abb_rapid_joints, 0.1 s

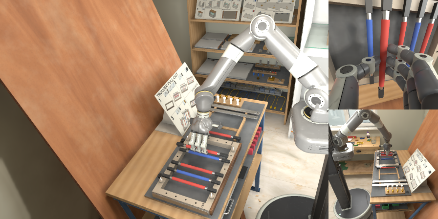R joints 33 45 43 110 -37 38 -63, 588 82 981, 6 25 -97, 24 94 26, 11, tips 0 -18 175, 30 16 178, 0 16 178, -30 16 178. Torso joints 879. Base. Camera 372 1226 2060, 26 -78 -58, -97 -23 -12
MoveAbsJ [32.7,45.1,42.9,110.2,-37.1,38.1,-63.1], vmax, fine, tool0;
g_MoveTo 10.6;
Set_thumb [0.0,-18.1,175.4];
Set_index [30.3,16.2,177.6];
Set_middle [0.0,15.8,178.4];
Set_ring [-30.3,15.9,178.0];
Set_torso [878.8];
Set_base [0.0,0.0,0.0];

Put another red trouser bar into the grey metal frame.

MoveAbsJ [29.0,47.0,41.1,109.1,-37.6,35.7,-59.9], vmax, fine, tool0;
g_MoveTo 0.0;
Set_thumb [0.0,-5.8,170.4];
Set_index [30.3,10.4,175.7];
Set_middle [0.0,7.7,175.0];
Set_ring [-30.3,10.1,175.6];
